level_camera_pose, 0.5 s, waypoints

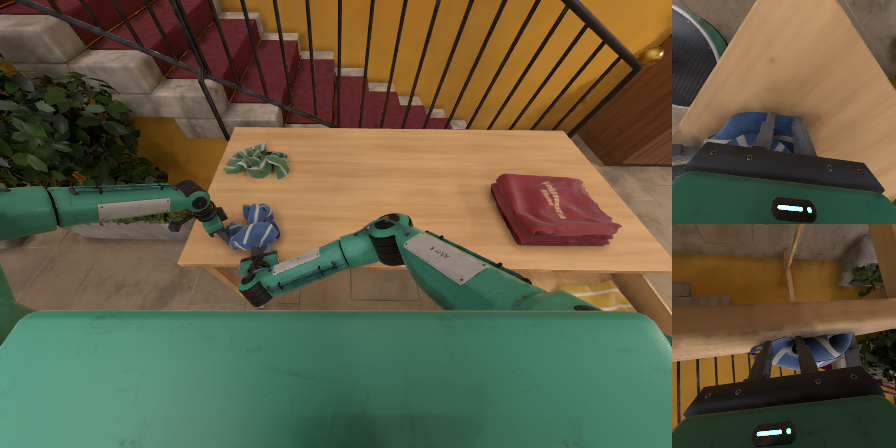R -249 697 342, -22 54 82, -96 2 -27, 33. L -402 699 403, 1 100 -1, -53 1 85, 25. Base. Head 0 57. Camera 1532, 0 84 54, 100 0 0
R438674336478554582404502473033 L399675351501600499447501585025 B500500500 E500500

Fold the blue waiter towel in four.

R436674337478553582404502473016 L399675351501600499447501585012
